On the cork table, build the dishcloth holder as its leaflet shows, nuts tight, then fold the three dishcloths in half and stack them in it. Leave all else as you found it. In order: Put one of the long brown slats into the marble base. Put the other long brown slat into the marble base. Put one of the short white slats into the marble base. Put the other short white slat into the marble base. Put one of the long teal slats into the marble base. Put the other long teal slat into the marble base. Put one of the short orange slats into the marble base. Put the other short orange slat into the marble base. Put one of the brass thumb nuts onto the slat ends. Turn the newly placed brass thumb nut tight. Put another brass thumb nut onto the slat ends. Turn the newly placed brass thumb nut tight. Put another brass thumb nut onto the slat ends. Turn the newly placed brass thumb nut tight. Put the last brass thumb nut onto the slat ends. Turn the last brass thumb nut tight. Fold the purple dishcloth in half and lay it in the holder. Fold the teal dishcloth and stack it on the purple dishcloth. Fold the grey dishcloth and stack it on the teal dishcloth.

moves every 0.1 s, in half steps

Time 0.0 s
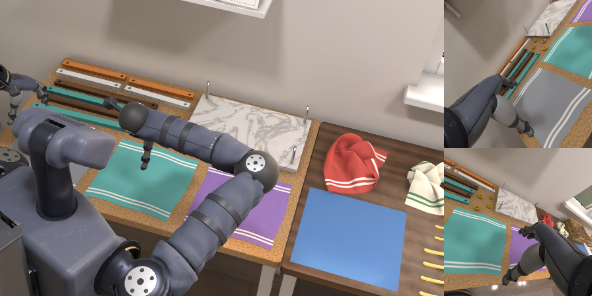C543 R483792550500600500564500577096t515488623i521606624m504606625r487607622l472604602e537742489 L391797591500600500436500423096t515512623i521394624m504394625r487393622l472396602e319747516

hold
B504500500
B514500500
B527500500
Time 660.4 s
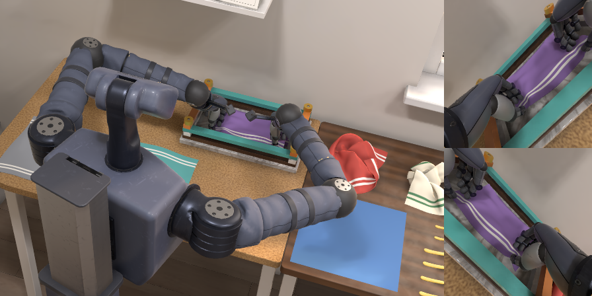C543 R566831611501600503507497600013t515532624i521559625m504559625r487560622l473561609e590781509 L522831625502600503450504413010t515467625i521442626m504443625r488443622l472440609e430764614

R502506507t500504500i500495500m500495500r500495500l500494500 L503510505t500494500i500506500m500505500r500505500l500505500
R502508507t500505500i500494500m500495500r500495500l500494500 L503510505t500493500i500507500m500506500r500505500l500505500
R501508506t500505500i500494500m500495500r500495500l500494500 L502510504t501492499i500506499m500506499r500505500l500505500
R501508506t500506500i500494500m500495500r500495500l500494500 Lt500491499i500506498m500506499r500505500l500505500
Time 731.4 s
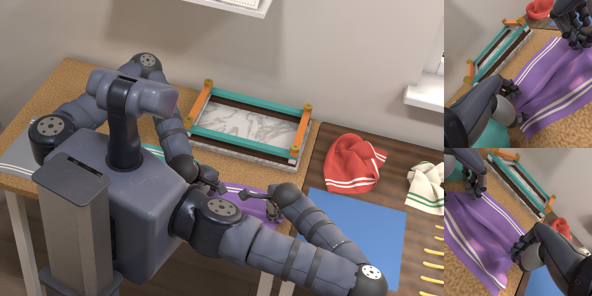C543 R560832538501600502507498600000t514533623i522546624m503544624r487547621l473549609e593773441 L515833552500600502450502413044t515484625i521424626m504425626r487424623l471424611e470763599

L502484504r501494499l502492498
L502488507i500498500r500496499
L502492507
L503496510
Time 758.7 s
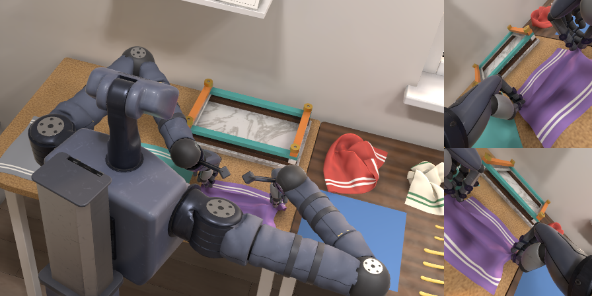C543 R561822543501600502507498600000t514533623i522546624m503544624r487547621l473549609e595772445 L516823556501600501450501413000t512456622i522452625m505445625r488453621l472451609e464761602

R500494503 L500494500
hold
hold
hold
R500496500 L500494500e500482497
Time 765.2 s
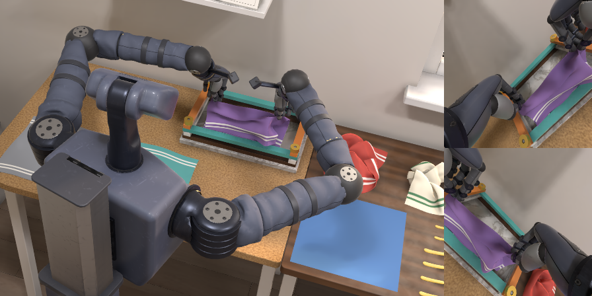C543 R566802610501600502507498600000t514533623i522546624m503544624r487547621l473549609e591770510 L521802622501600501450501413000t512456621i522452625m505445625r488453621l472451609e428755613

R507532521 L505530522
R507532523 L505532522
R509530525 L507532523
R507530523 L509532525
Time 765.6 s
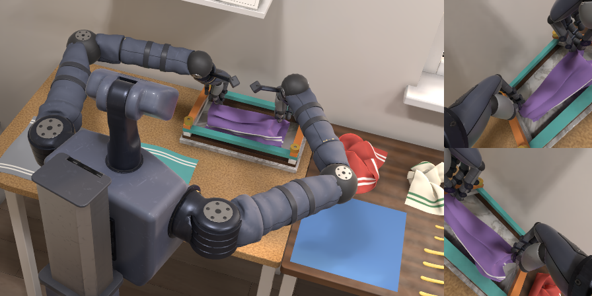C543 R567809615501600502507498600000t514533623i522546624m503544624r487547621l473549609e589773513 L522809627501600501450501413000t512456621i522452625m505445625r488453621l472451609e429759614

R507532523 L509532525
R509532525 L507530523
R507530526 L506530525
R509530525 L507530526
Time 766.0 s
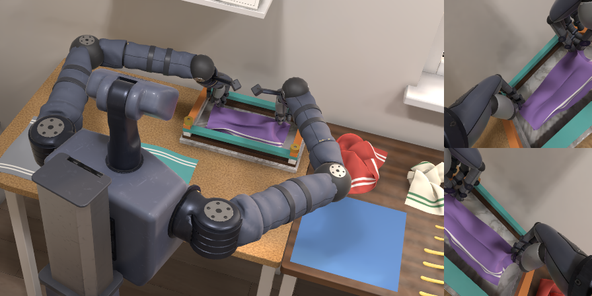C543 R569816620501600502507498600000t514533623i522546624m503544624r487547621l473549609e586776517 L524816633501600501450501413000t512456621i522452625m505445625r488453621l472451609e430763614

R507528526 L507530526
R509528527 L509528527
R507528526 L509528527
R509528525 L507528526e511506499
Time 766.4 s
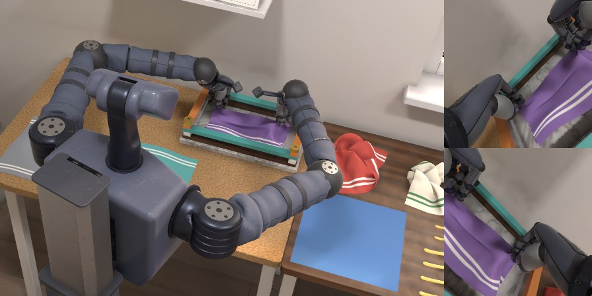C543 R571823626501600502507498600000t514533623i522546624m503544624r487547621l473549609e583779522 L526823639501600501450501413000t512456621i522452625m505445625r488453621l472451609e432767614

R507524523 L507526523e511504499
R507520521 L507520521e508512499
R505516517 L504516514
R503512512 L504510511
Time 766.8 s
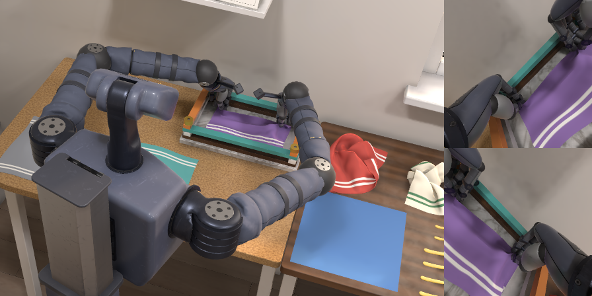C543 R572828631501600502507498600000t514533623i522546624m503544624r487547621l473549609e579781526 L527828643501600501450501413000t512456621i522452625m505445625r488453621l472451609e434769614

L502504507
hold
hold
Li497517492
R500500500t503517494i498494497m501501499r500505501l499505501 L498500499t505486494i498510495m500504497r500495501l499495501
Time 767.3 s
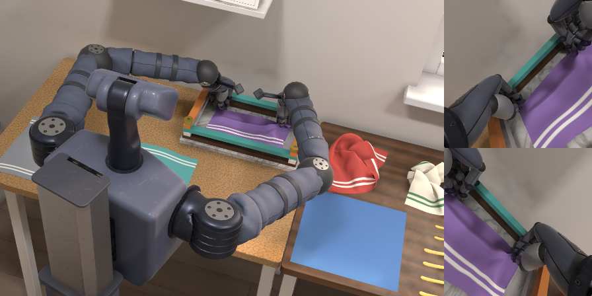C543 R572828632501600502507498600000t514533623i522546624m503544624r487547621l473549609e579781527 L528828644501600501450501413000t512456621i522452625m505445625r488453621l472451609e434769614

Rt502504499i500509501m500513501r499515501l498512501 Lt504503500i499494500m500495499r500489501l499489501
Rt501495501i500517502m499521502r499517500l499518500 Lt503515503i499484501m500489500r500484501l500483500
Rt501493502i500519501m500520502r499513500l500516500 Lt504519503i499483500m500489500r500489500
Ri500515500m500518502r500511500l501508499 Lt503518503i499485499m500490501r500491499l501493499
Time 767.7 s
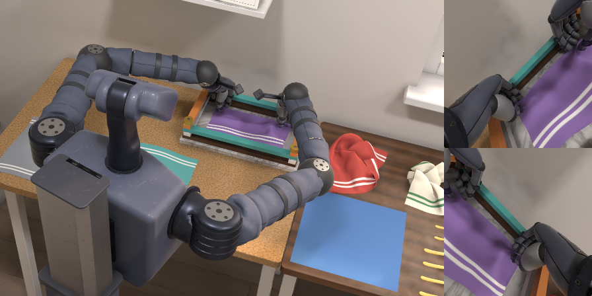C543 R572828630501600503507497600012t515531624i521560626m503555623r487557620l472565610e579781526 L527828643501600502450502413013t515467624i521439626m504438624r487439622l472436610e434769614

Ri500506500m501518502r500511501l501504499 Lt501507501i500494499m499492501r500494499l501495500
Rt500499500m501519502r501513501 Lt500501500i500499500m499492501l501497500
Rm501521503r501515502l500501500
R499504514m501521504r500515502 Lm500492502
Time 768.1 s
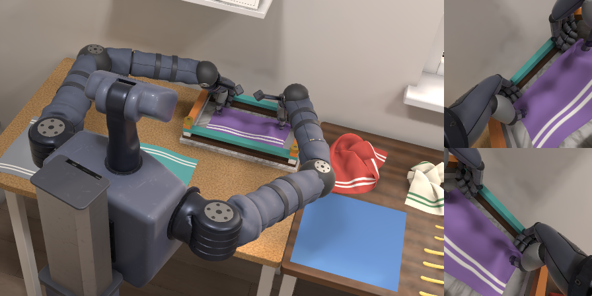C543 R573828630501600503508497600021t515528624i521567626m505559622r488562620l473569609e580781525 L527828642501600502450502413025t515474624i521433625m504435624r487433621l473431609e434769614

Rm500521505r500515502 L500506510i500501500m500493502
R499506514m500520505r499514502 L499506507
R498506512m500520504r499513502 L501504506499500502500
R500504510m499519504 L502502504
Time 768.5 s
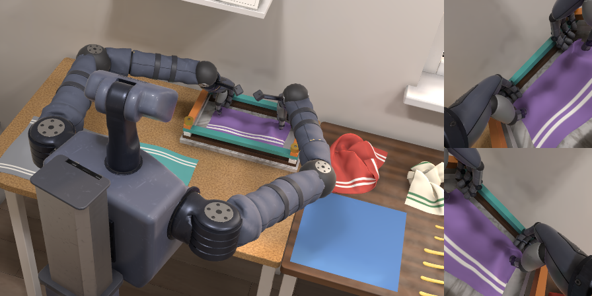C543 R572827629501600504508496600024t515527624i521567626m505565624r488567621l472569609e580781525 L527827642501600502450502413026t515473624i521434625m504431625r487433621l473431609e434769614

R500500510m499518503r498512502 L502500504m500497501
R498498512m499517503 L500498503
R498494512 L500496503m500499500
R500494513r499509502 Lm500502500
